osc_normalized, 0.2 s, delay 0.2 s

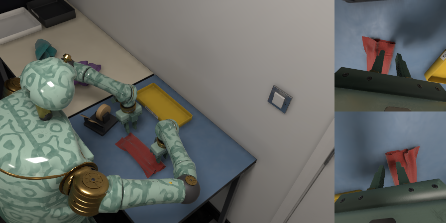R 481 -86 58, 0 9 -100, -100 -1 0, 29. L 468 127 60, 0 -11 -99, 100 2 0, 29. Base. Camera -96 -734 1282, 46 51 -73, 78 -63 5

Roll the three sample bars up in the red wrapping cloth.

[0.019, -0.012, -0.085, -0.003, 0.031, 0.000, 0.53, 0.018, 0.016, -0.091, 0.002, 0.044, 0.000, 0.53, 0.000, 0.000, 0.000]
